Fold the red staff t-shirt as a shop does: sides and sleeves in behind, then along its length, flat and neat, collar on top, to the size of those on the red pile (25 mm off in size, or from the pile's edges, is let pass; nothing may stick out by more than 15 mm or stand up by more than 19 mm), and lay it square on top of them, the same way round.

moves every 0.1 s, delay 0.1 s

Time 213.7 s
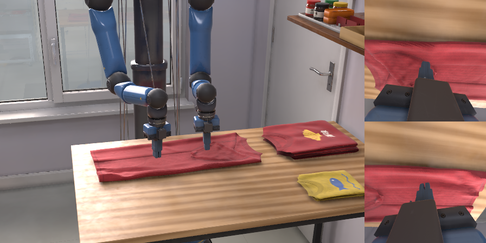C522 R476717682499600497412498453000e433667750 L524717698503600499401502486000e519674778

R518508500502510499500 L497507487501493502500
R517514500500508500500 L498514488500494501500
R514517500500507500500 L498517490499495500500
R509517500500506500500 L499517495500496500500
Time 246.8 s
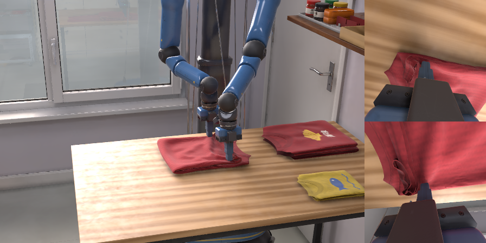C522 R529728754503600501404503472000e484653818 L546728697505599486404501472000e575637770

R509501504501500496500 L509500503501500496500
R510500504501500495500 L510500503501500496500
R510500503501500496500 L510500504501500497500
R509500503501500498500 L510500504
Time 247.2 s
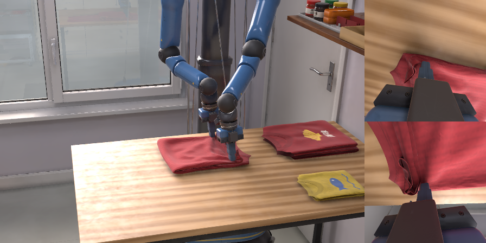C522 R533729755511599503405511472000e484653819 L550728698513598488404509472000e575636770

R510500503 L510500503500500499500
R510500504 L510500503500500499500
R509500504 L509500503
R509500504 L509500503500500499500
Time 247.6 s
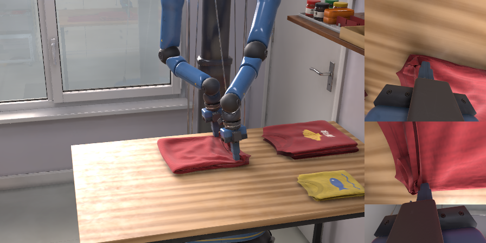C522 R537729756513599504405513472000e484654817 L554728699514598488405510472000e577639772

R509500504 L510500502
R509500503 L510500503
R510500503 L510500502500500499500
R510500503 L509500502
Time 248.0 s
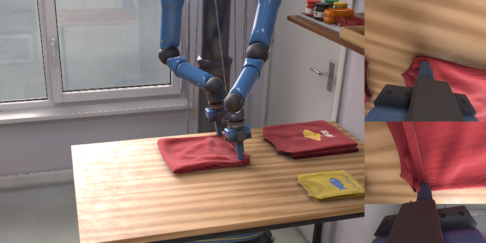C522 R541729758513599504405513472000e484654816 L559729700515598488405511472000e580641775

R509500503 L509500503
R509499503 L510500503501500499500
R509499504 L509500503
R508500503 L509500503
